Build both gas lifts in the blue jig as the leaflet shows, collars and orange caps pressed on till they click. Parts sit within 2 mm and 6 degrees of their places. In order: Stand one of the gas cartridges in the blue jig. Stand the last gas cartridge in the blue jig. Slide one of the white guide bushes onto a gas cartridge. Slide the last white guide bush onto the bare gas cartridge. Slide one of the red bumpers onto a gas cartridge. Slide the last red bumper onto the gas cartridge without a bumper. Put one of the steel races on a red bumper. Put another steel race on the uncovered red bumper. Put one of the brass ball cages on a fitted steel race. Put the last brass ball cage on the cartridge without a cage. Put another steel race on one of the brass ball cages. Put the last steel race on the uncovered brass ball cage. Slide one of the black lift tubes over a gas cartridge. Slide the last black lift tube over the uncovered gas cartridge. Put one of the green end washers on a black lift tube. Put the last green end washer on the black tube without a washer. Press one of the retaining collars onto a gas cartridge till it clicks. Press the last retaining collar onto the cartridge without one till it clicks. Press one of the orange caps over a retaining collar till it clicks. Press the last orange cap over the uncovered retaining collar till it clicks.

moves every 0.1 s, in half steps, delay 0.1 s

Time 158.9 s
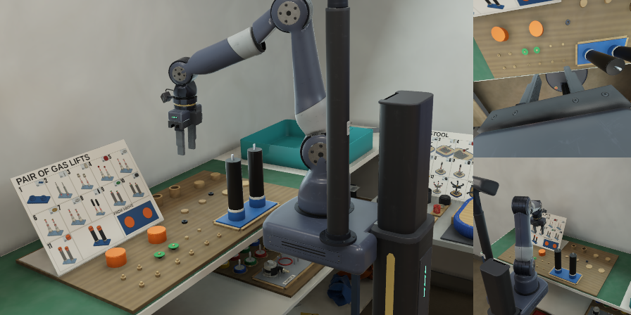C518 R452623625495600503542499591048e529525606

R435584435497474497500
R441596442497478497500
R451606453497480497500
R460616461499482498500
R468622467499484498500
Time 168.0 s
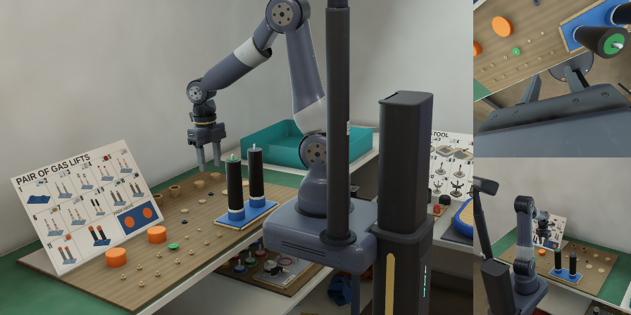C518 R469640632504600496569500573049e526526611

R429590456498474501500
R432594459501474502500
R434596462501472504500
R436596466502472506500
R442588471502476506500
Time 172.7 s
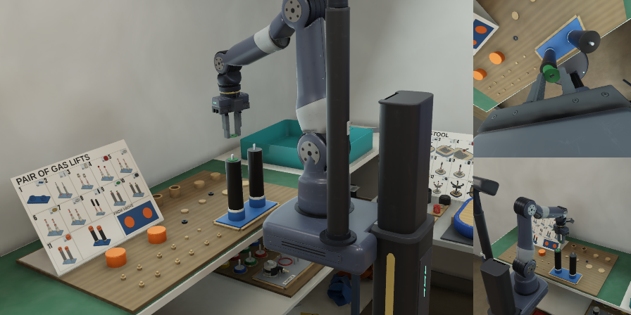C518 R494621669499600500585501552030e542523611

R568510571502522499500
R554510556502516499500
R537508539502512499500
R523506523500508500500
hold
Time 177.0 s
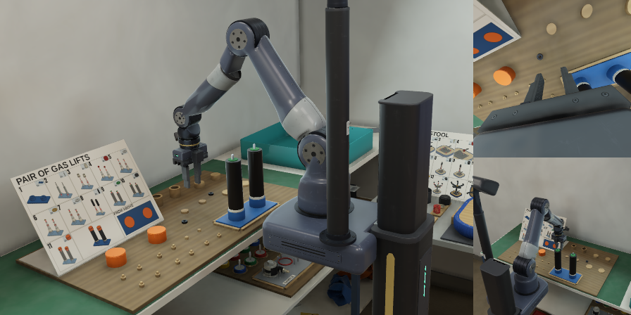C518 R453666665499600501566499575036e501544633

R464580484497486500500
R475558490497492500500
R486536493499496498500
R495518497500498500500
hold
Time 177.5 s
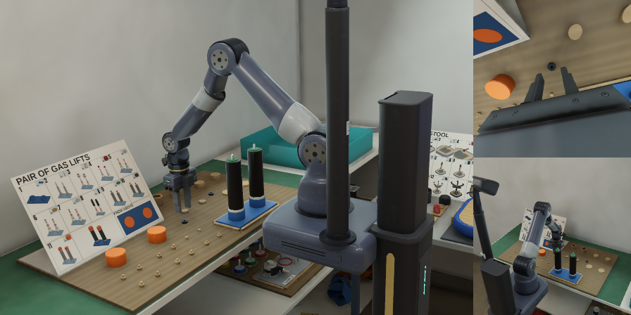C518 R446680662501600500561500580036e491555635

R503498500
hold
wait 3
R503496500
hold
hold
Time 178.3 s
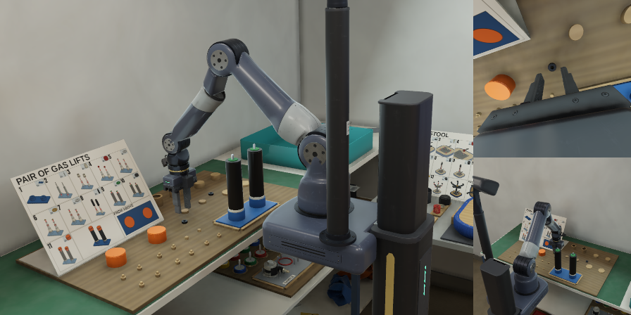C518 R446680662500600500561500580036e491554635

hold
R503518497
R505536496
R505542496
R503534500
R503526500
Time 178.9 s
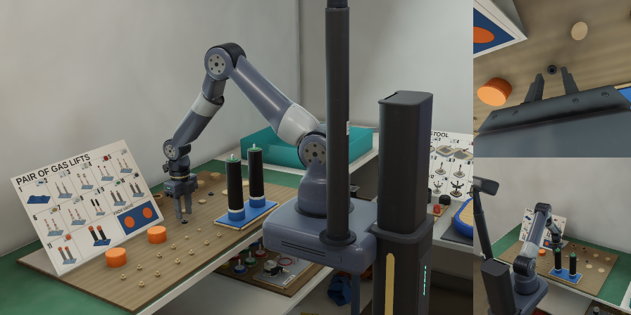C518 R447686662500600500561500580036e489558637

R503518500500498500464
hold
R500500500
hold
hold
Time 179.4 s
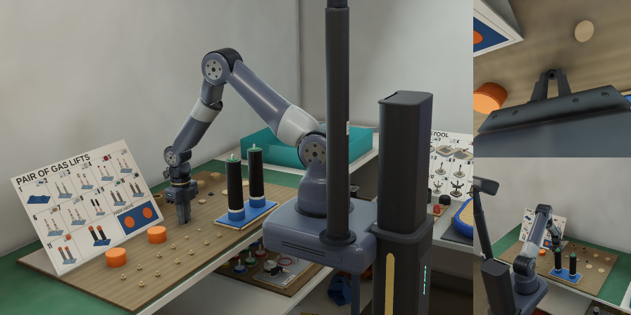C518 R446690662501600500560500580019e487561638

hold
R504494499
R506474500
R508446501501502502500
R514414498500504500500
R521390497500504500500
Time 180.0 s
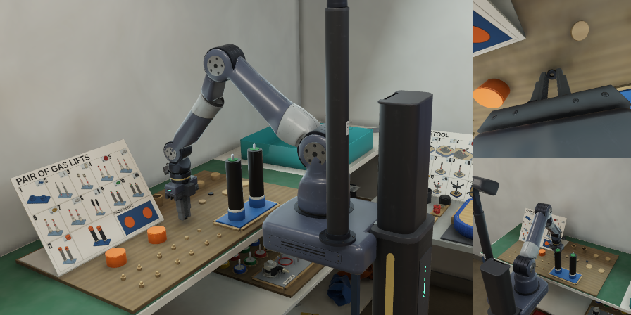C518 R448683662500600500561500579019e492553635

R526378499500504500500
R528376499
R530374498499504498500
R534376497499506498500
R540378497500508500500
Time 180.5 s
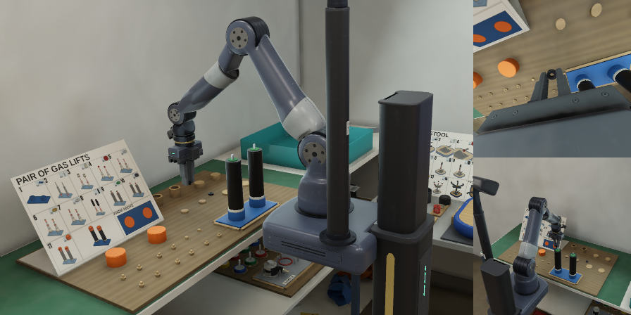C518 R454650661500600500564500577019e512535625

R543384497500508500500
R551400498500508500500
R558426497499510498500
R571456496499514498500
R580486494500516500500
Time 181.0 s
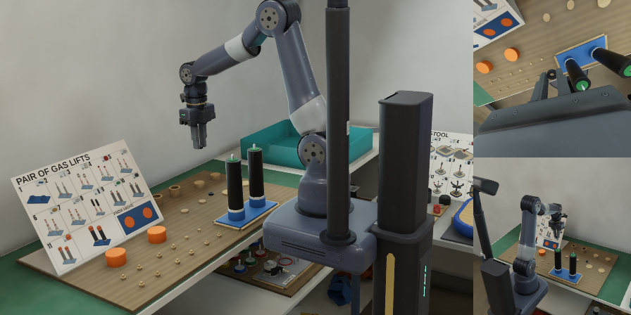C518 R468624661500600500570500571019e531526616

R587506493500514500500
R585512494500514500500
R568512496500512497500
R546508497502508499500
R523504499
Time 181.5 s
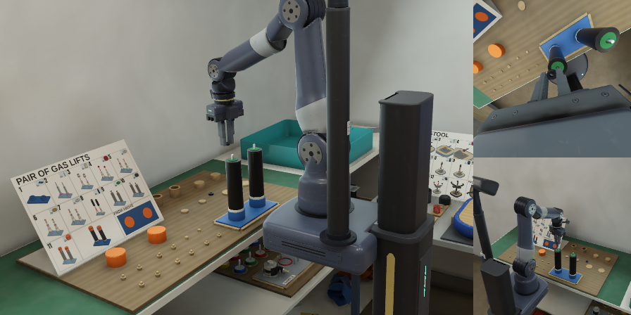C518 R488626659500600500578500562019e542523610

R508502501
hold
hold
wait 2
R500500500
hold
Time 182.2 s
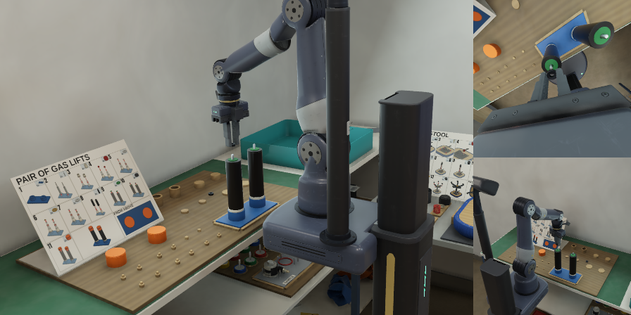C518 R489626659500600500579500562019e542523609

hold
R500518500
R499536498
R499534498
R500522500
R501514502
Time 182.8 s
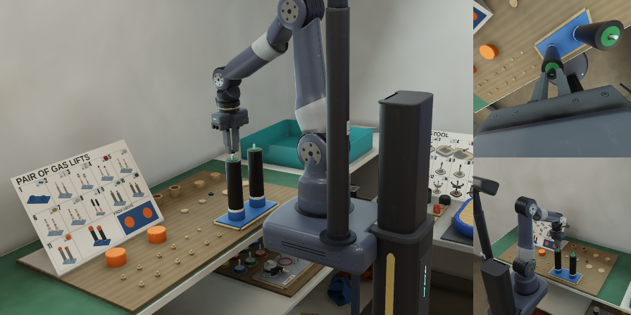C518 R489632659500600500579500562019e539524612

R503514500
R500516500
R500516500500500500510
R501510502500500500508
hold
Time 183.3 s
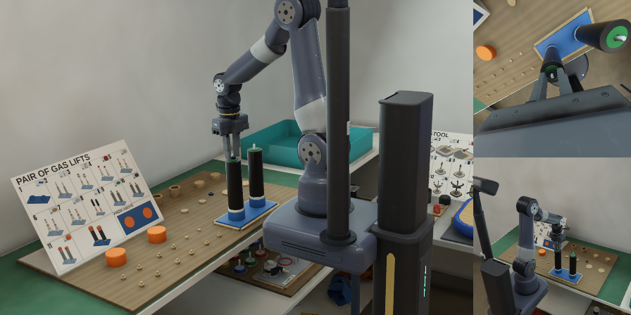C518 R489636659500600500579500562027e537524614

R502500499
R502498499
R500492500
R501486502500500500485
hold
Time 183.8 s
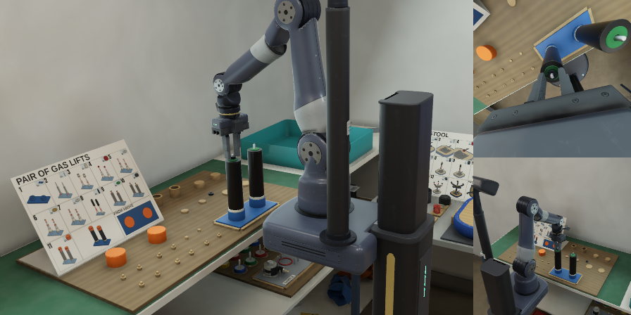C518 R489635659500600500579500562018e538524613

R503496500
hold
R500500500
R502512499
R504524499497500500500
R504524499
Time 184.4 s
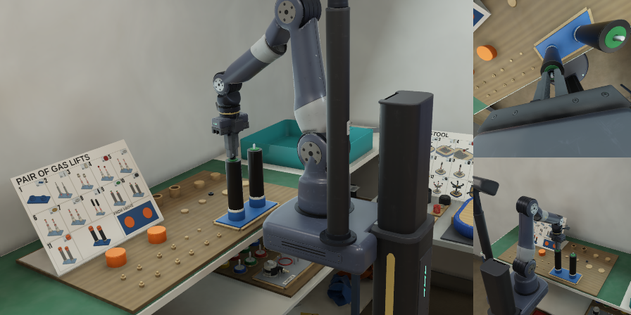C518 R489635659500600500579500562012e537524614

R504522499499500498500
R504510499
R503498500500500500514
R502494499
hold
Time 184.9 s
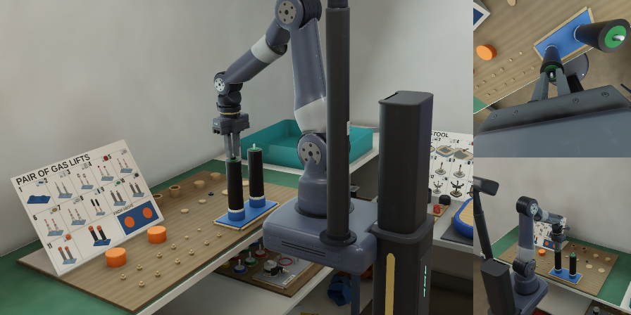C518 R489635659500600500579500562026e538524613

hold
R501500502
R501508502
R500514500
R500512500
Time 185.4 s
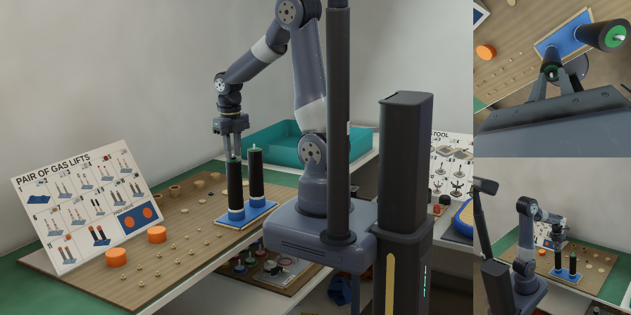C518 R489636659500600500579500562026e537524614

hold
hold
R500498500500500500486
hold
hold
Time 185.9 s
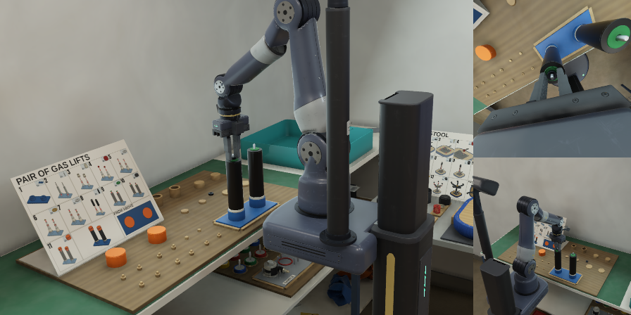C518 R489637659500600500579500562018e537524614

hold
hold
R501498502500500500492
R501496502
hold
hold
R501496502500500500516
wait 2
R502498499
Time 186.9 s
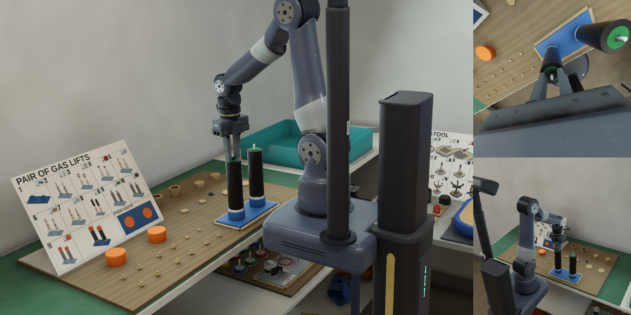C518 R489636659500600500579500561032e537524614

R502500499
hold
R502490499
R502470499500502500500
R499462508500504500503
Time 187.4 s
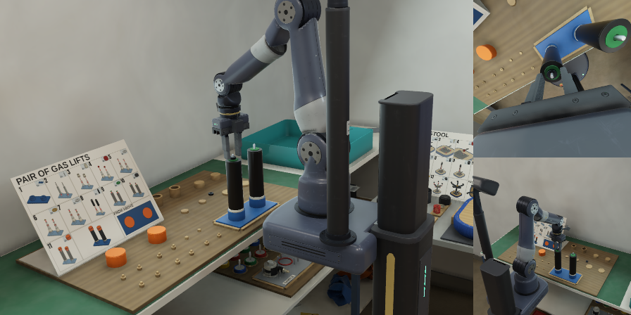C518 R489634659500600500579500561034e539524613

R493470522500504500500
R483482550500506500500
R472490580500510500500
R462496605500512500500
R457500615500512500500
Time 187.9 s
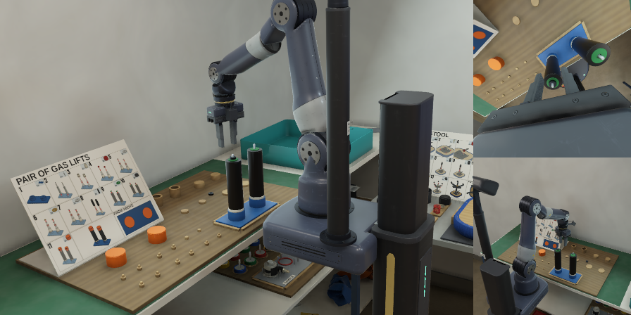C518 R483629675500600500583500555037e532527621

R455506619500512500500
R457514618502512499500
R460532615503512500500
R463554604501512502500
R469578589501510502500
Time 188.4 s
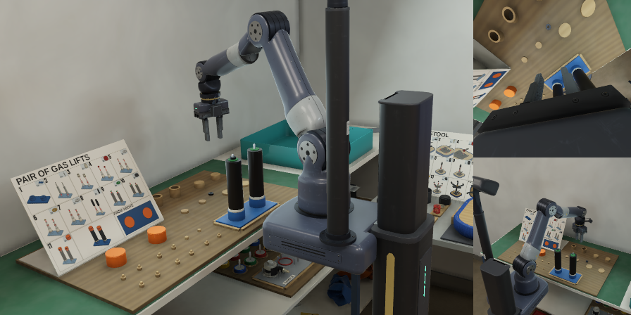C518 R472636706500600499589500545037e518541645

R473600572501508502500
R480614553501506502500
R488622535503506500500
R493618522503504500500
R496606511501502502500
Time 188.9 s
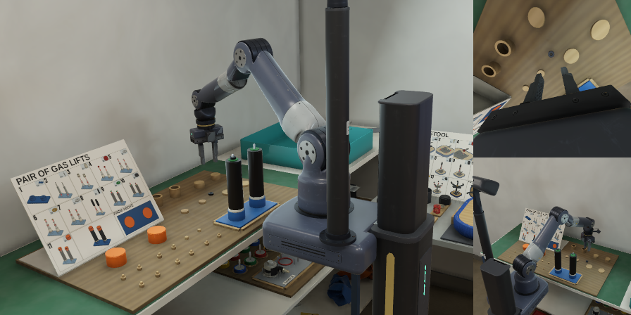C518 R467666720501600499592500540037e507561661

R498584504501502502500
R500558500
R500532500
R502512499
R502502499
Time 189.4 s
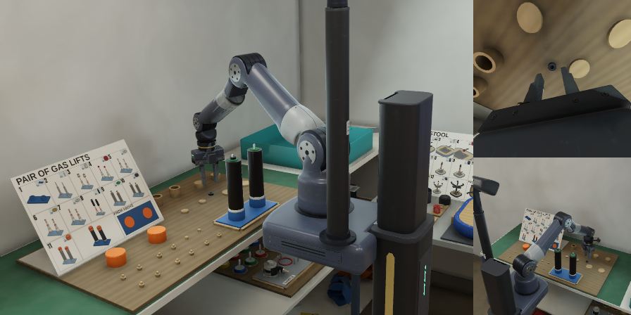C518 R466680720500600500592500539037e505569665

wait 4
R502498496
hold
hold
hold
R502516499
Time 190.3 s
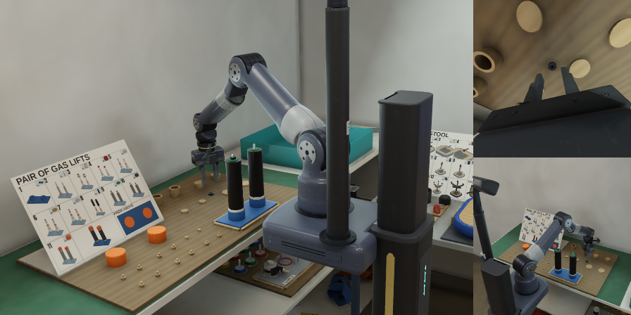C518 R466680720500600500592500539037e505569665

R502534499
R502540499
R500534500
R502526499
R502518499500500500463
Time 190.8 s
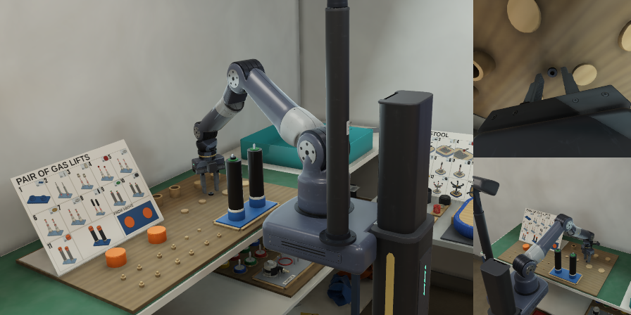C518 R466689720500600500592500539037e503575668

hold
hold
hold
hold
hold
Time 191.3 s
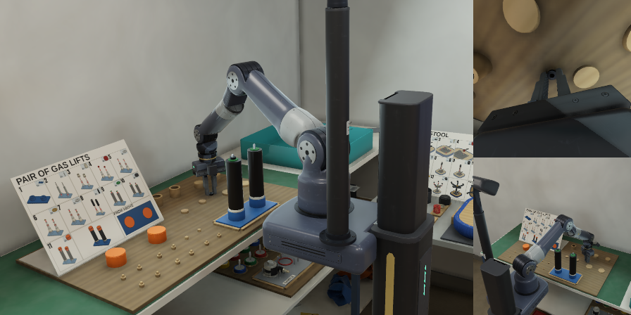C518 R466691720500600500592500539018e503576668

R502494499
R505472496
R508442493
R514410488
R521386482
R526374478
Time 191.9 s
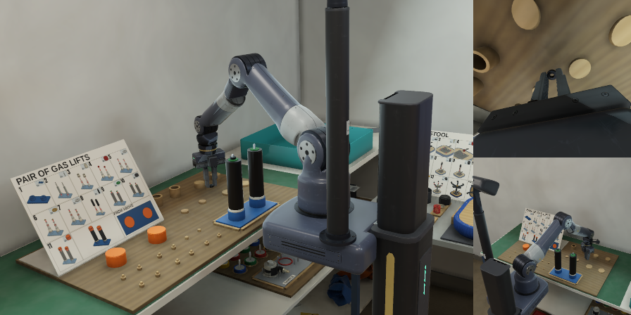C518 R468676718500600500592500539018e507562662

R529370475
R530372474
R533372471
R539378466
R544382459
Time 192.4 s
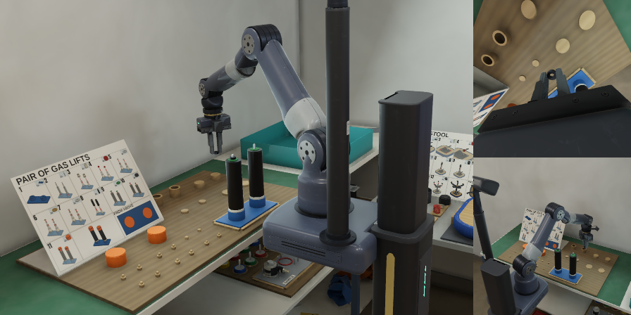C518 R476642711500600500592500539018e520542647

R551406452
R560432444
R574466435
R583490427
R581506426
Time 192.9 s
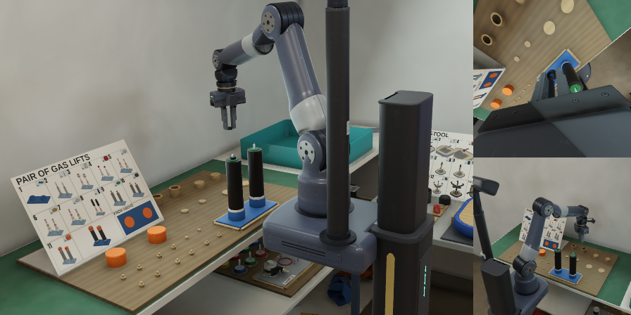C518 R492624697500600500592500539018e534528629

R574512433
R557512447
R538508467
R517504485
hold
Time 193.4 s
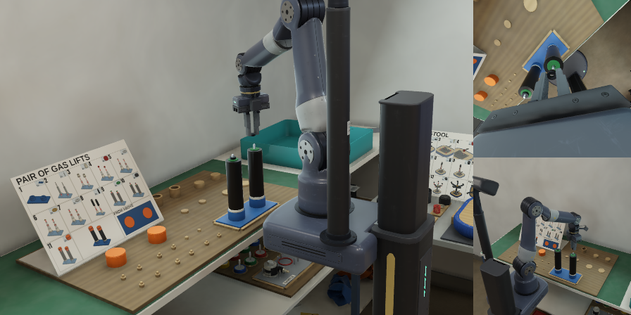C518 R507626683500600500592500539018e542524618

hold
hold
hold
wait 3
R500520503
R500536503
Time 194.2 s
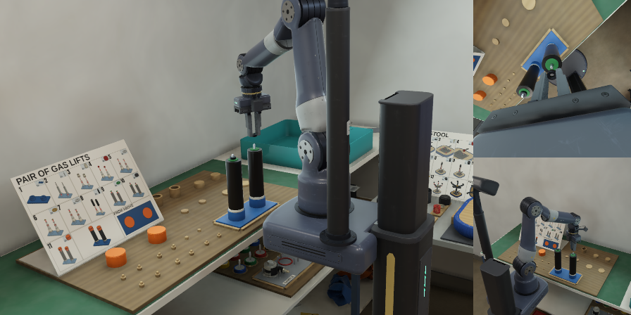C518 R507626683500600500592500539018e541525619

R498534501
R500520500
R502514499
R502514499
R500516500
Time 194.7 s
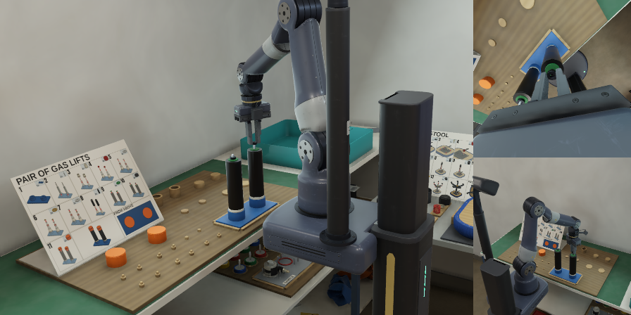C518 R507634683500600500592500539018e539526623

R500514500500500500510
R500508500
hold
hold
hold
R503492500
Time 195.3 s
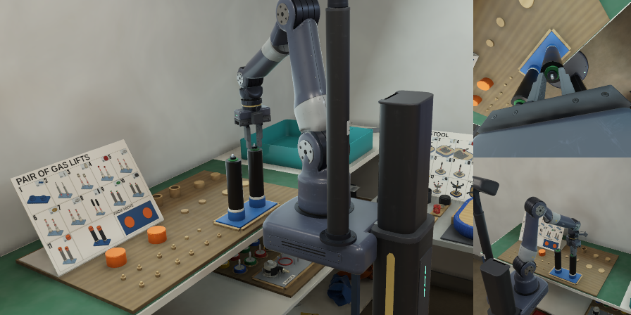C518 R507636683500600500592500539028e539526624

R503486500500500500484
hold
hold
hold
R502502499
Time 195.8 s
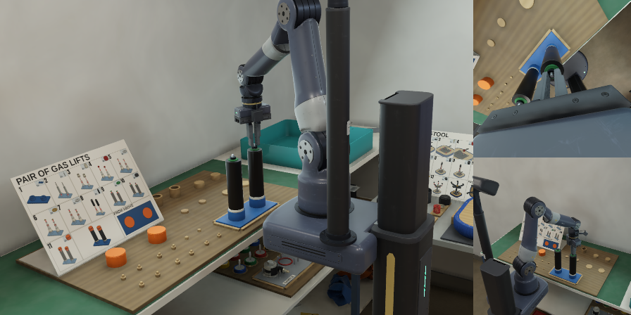C518 R507635683500600500592500539012e539526623

R502512499
R503524497
R503524497
hold
R503510497
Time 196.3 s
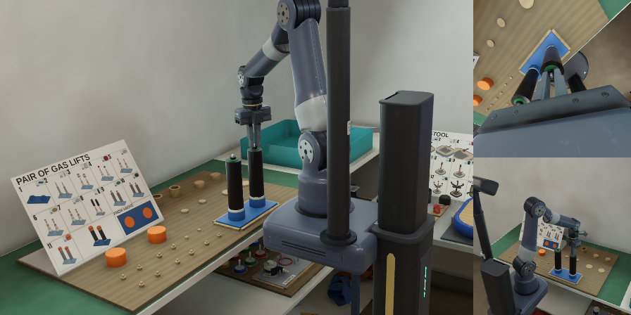C518 R507635683500600500592500539012e539526623

R502498499499500498514
R502494499
hold
hold
R500500500
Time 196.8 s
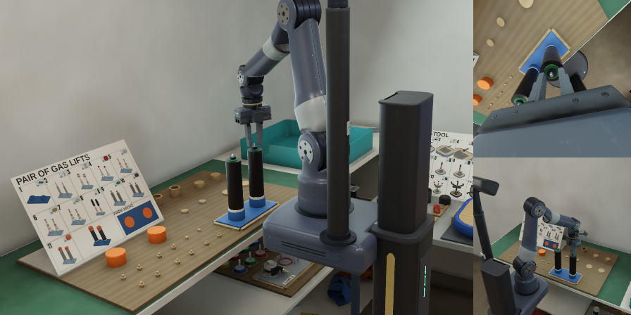C518 R508635683500600500592500539026e539526623

R500508500
R500514500
R500512500
hold
hold
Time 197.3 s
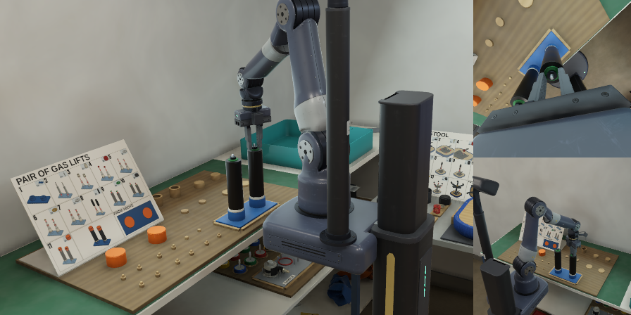C518 R507637683500600500592500539026e539526624

R503498500500500500486
hold
hold
R500500500
hold
R500498500500500500493
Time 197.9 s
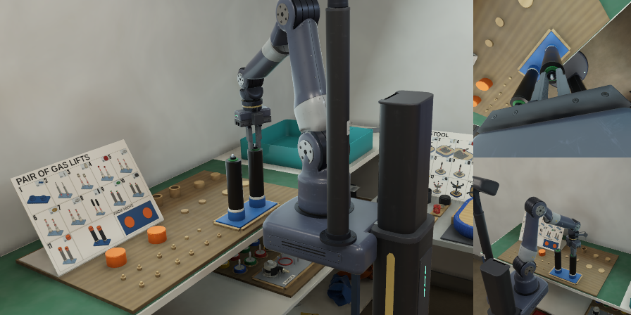C518 R507637683501600500592500539018e539526624

R502496499
hold
hold
R500496500501500502516
hold
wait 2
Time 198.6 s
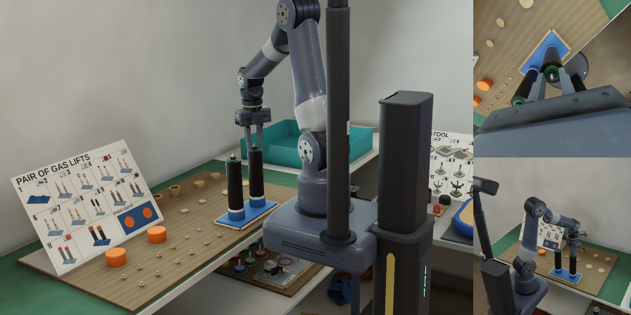C518 R507636683500600500592500539034e539526624

R502496499
R502478499499498498500
R499458498500494500539
R485454489500488500500
R466462474500484500500
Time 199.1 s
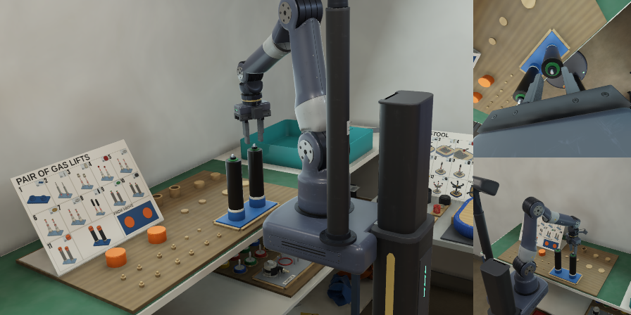C518 R506629682500600500590500543047e541525620

R441472454500478500500
R420478437500474500500
R410484428500474500500
R404488427498476501500
R404492427498476501500
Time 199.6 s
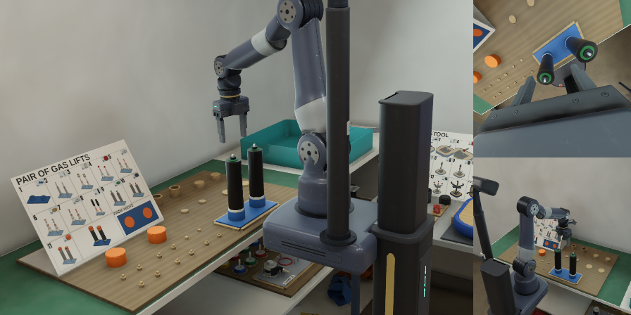C518 R485624666500600501579499562073e538524614

R404494424498476501500
R406496426498478501500
R403498426498478501500
R403500426498476501500
R403500426498478501500
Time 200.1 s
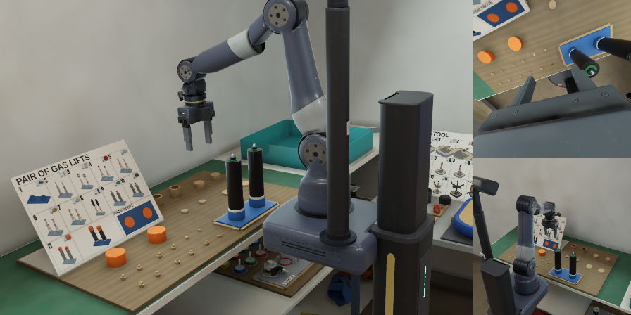C518 R459623645500600500563500578073e527526612

R404504427498478501500
R406508426500478500500
R406514426500478500500
R404522427498476501500
R408532429498476501500
